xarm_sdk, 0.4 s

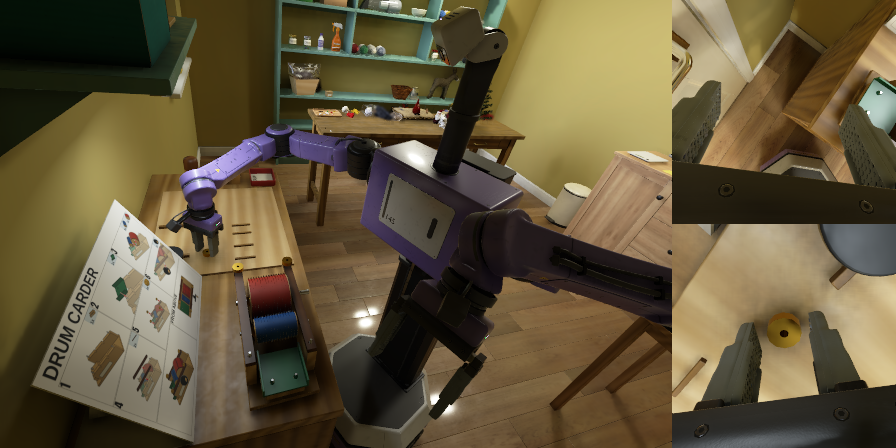R 507 -397 36, 0 1 -100, 50 -87 0, 39. L 489 269 295, 50 1 -87, 3 -100 0, 94. Base. Camera 754 355 698, -58 -57 -58, -76 64 13
right.set_servo_cartesian([506.9, -397.0, 36.2, -179.8, -0.2, 29.8])
right.set_gripper_position(357)
left.set_servo_cartesian([489.4, 269.5, 295.1, 179.9, -29.9, 1.8])
left.set_gripper_position(850)
base.move(0.0, 0.0, 0.0)

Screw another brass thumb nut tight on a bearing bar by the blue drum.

right.set_servo_cartesian([506.3, -396.4, 26.0, -179.8, -0.3, 30.0])
left.set_servo_cartesian([489.5, 269.6, 295.0, 179.8, -29.9, 1.8])
